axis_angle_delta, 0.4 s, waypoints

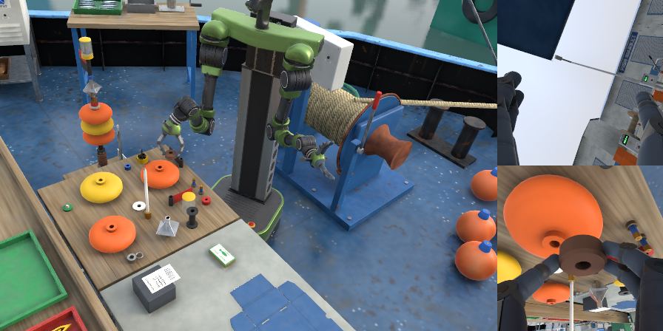R 541 -181 936, 39 18 -90, -41 91 1, 44, tips 0 -29 144, 12 32 146, -12 32 146. L 402 524 1099, 59 55 59, 43 40 -81, 126, tips 0 75 145, 12 -74 147, -12 -74 147. Base. Camera 1876 716 2178, -73 -27 -63, -42 90 10

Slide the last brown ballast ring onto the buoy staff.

right position: -4.4 -16.9 1.3; rotation: -0.08 0.03 -1.00 7.1; gripper: 2.9; thumb: 0.0 3.4 -1.5; index: 0.0 -2.9 -0.9; middle: 0.0 -3.0 -1.0
left position: 0.0 0.0 0.0; rotation: -0.31 -0.81 0.50 0.1
base: 0.0 0.0 0.0
